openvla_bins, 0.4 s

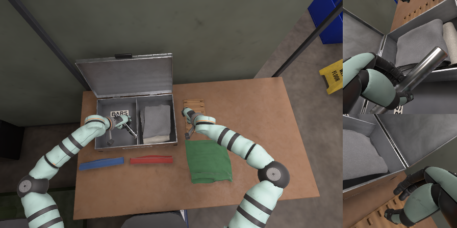R 75 21 972, -3 30 95, -45 -85 26, 27, tips 12 20 104, 18 59 105, 3 58 105. L -222 56 958, -1 35 94, -73 64 -24, 15, tips 12 -25 104, 17 -53 105, 4 -53 104. Base. Camera 1891, 0 -35 -94

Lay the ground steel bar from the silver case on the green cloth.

128 128 128 128 128 128 84 128 128 128 128 128 128 128 128 128 150 135 124 128 111 82 0 128 127 128 128 129 127 128 129 128 128 128 128
